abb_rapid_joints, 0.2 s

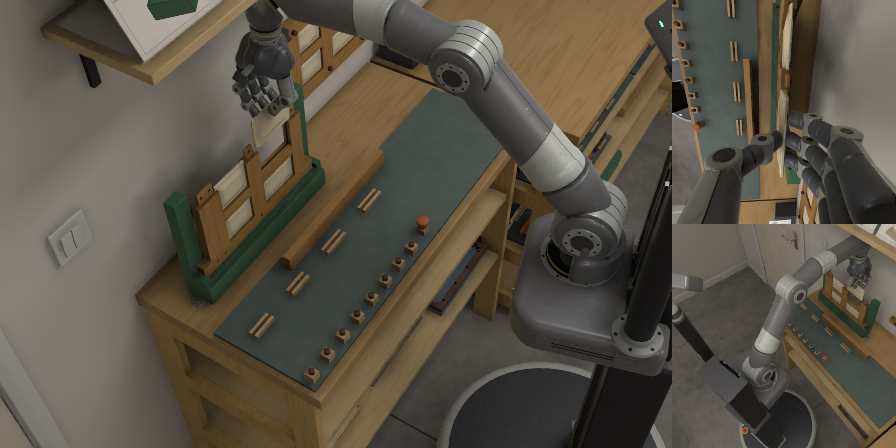R joints 4 35 -9 58 -25 98 -26, 724 -108 342, 9 -2 -100, 96 -27 9, 0, tips 0 -13 175, 30 10 178, 0 10 177, -30 10 178. Torso joints 779. Base. Camera 113 1133 1505, 24 -62 -75, -95 -31 -5
MoveAbsJ [4.1,34.9,-9.1,58.4,-25.1,98.3,-26.2], vmax, fine, tool0;
g_MoveTo 0.0;
Set_thumb [0.0,-12.8,175.3];
Set_index [30.3,10.3,177.7];
Set_middle [0.0,10.2,177.4];
Set_ring [-30.3,9.9,178.0];
Set_torso [778.8];
Set_base [0.0,0.0,0.0];

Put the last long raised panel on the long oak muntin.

MoveAbsJ [4.4,36.1,-9.1,56.9,-24.9,98.4,-26.4], vmax, fine, tool0;
g_MoveTo 0.5;
Set_thumb [0.0,9.6,164.1];
Set_index [30.3,-0.8,173.1];
Set_middle [0.0,0.2,172.8];
Set_ring [-30.3,-0.2,174.1];
